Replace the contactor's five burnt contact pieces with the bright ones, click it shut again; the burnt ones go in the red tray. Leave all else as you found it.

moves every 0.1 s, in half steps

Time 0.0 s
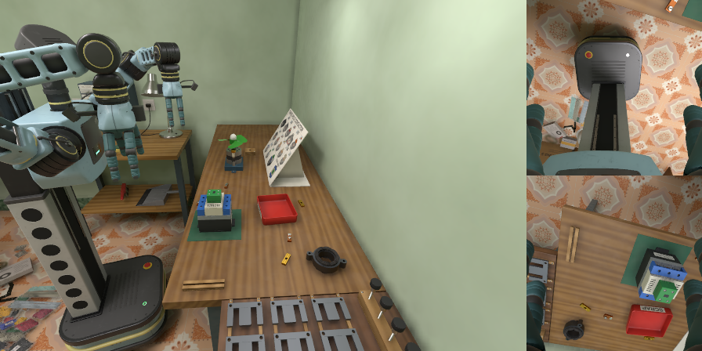C528 R422562376500600500467500594111t519434631i519566631m481566631r481434631e352527351 L417565479500600500533500406112t519566631i519434631m481434631r481566631e361525530

R497498500 L496498502
B500498500
B501491500
B502482500
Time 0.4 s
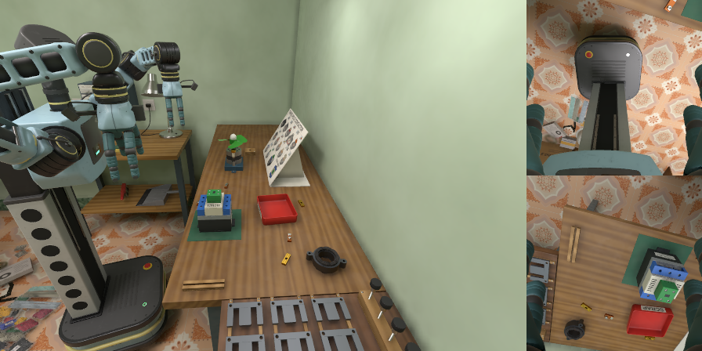C528 R422561375500600500467500594111t519434631i519566631m481566631r481434631e353527350 L417565478500600499533499406112t519566631i519434631m481434631r481566631e362525529

L501500496 B503473500
B503465500
B504457500
B504450500
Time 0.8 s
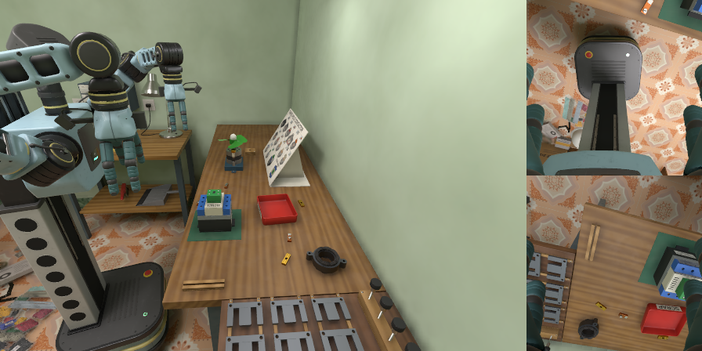C528 R428562363500600500467500594111t519434631i519566631m481566631r481434631e359527338 L423565466500600499533500406112t519566631i519434631m481434631r481566631e368525516

B505445500
B506441500
R497500500 B506438500
B506436500
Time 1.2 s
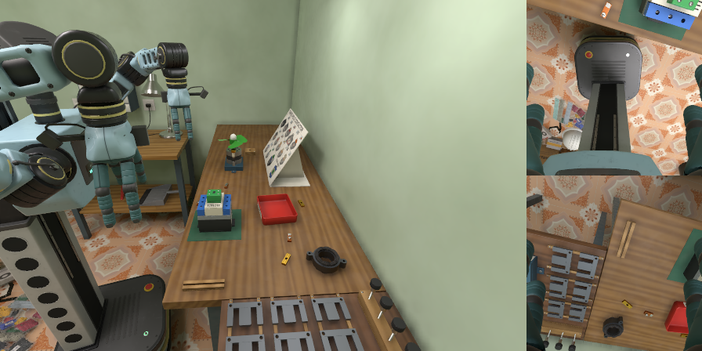C528 R440562339500600500466500594111t519434631i519566631m481566631r481434631e369527317 L435565441500600500533500406112t519566631i519434631m481434631r481566631e378525495

B506435500
B506436500
B505439500
B505443500
